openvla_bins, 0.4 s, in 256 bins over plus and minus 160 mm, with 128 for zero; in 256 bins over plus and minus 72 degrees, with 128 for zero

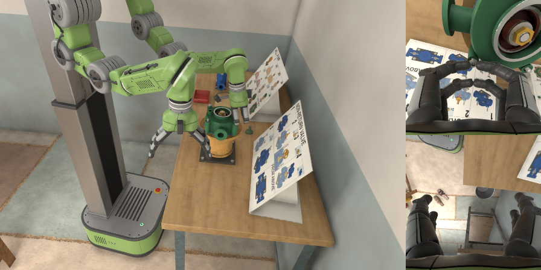R -65 47 787, -5 79 61, 100 1 7, 126, tips 18 -82 142, 18 82 142, -18 82 142, -18 -82 142. L 149 -54 1075, 15 77 62, -6 -62 78, 8, tips 18 11 131, 18 -12 131, -18 -7 130, -18 8 130. Base. Camera 836, 5 -78 -62

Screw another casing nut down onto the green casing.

128 128 128 128 128 128 255 128 128 128 128 128 128 128 128 128 128 128 128 123 135 119 123 198 182 0 128 127 128 128 129 128 128 128 128 128 128 128 128 128 128
